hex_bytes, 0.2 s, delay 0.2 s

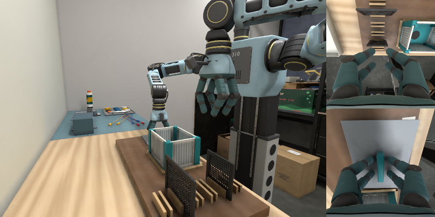R -21 271 784, 0 100 0, 94 0 34, 28, tips 19 -22 131, 19 22 131, -19 22 131, -19 -22 131. L 133 72 423, 0 100 0, -41 0 91, 22, tips 19 19 131, 19 -19 131, -19 -19 131, -19 19 131. Base. Camera 1174, 0 17 99, 100 0 0

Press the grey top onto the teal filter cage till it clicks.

800800800800800800E558008218008007CA8008007CA800800841800800800800800800800CDC800800800800800800800800800800800800800800800
